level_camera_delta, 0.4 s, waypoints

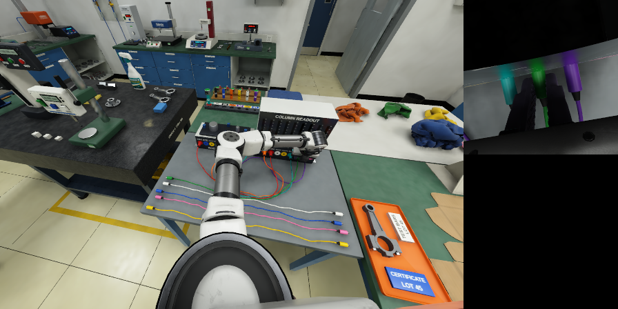R 351 619 539, 7 91 41, 98 1 -19, 13. Base. Camera 677, 0 74 67, 100 0 0

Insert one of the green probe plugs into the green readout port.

R499499499500500500511 B500500500
